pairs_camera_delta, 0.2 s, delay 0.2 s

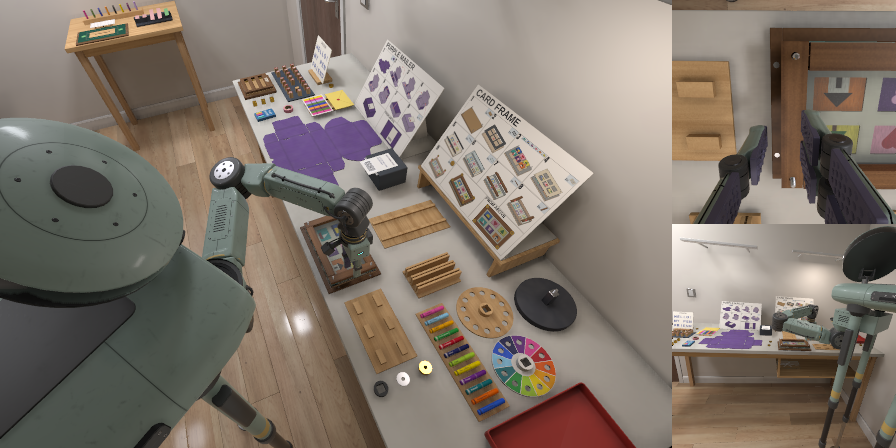R 51 119 992, 5 63 77, -37 -71 60, 27. Base. Camera 920, -4 -63 -77

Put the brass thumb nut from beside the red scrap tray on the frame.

position x=+14 y=+14 z=-25 rotation rx=+0.0 ry=-0.1 rz=+0.0 | base forward=+0 left=+0 turn_left=+0.0
